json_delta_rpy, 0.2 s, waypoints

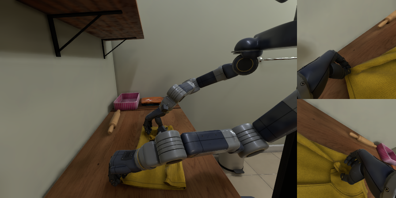R 550 -116 39, 1 0 -100, 95 -33 1, 36, tips 15 21 124, 21 72 125, 4 72 125, -13 72 122, -27 74 109. L 654 144 28, 27 -22 -94, -94 15 -31, 0, tips 15 -40 125, 21 -52 126, 6 -51 126, -12 -47 122, -28 -49 109. Base. Camera 521 521 394, 7 -96 -27, -100 -6 -5

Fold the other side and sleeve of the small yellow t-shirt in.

{"right": {"position": {"x": 3.3, "y": 2.2, "z": 0.3}, "rotation": {"roll": 1.3, "pitch": 4.2, "yaw": -1.5}, "thumb": {"thumb_x": -0.1, "thumb_y": 0.1, "thumb_z": 0.0}, "index": {"index_x": 0.0, "index_y": -0.2, "index_z": 0.0}, "middle": {"middle_x": 0.0, "middle_y": -0.1, "middle_z": -0.3}, "ring": {"ring_x": 0.0, "ring_y": 0.1, "ring_z": 0.0}, "little": {"little_x": 0.1, "little_y": 0.2, "little_z": 0.0}}, "left": {"position": {"x": -0.1, "y": 0.2, "z": -0.1}, "thumb": {"thumb_x": 5.3, "thumb_y": -41.9, "thumb_z": -24.4}, "index": {"index_x": -2.1, "index_y": 23.2, "index_z": -11.2}, "middle": {"middle_x": -1.3, "middle_y": 13.9, "middle_z": -7.7}, "ring": {"ring_x": 0.0, "ring_y": -0.6, "ring_z": -0.2}, "little": {"little_x": 0.2, "little_y": -0.3, "little_z": 0.0}}, "base": {"forward": -0.2, "left": 0.0, "turn_left": 0.0}}
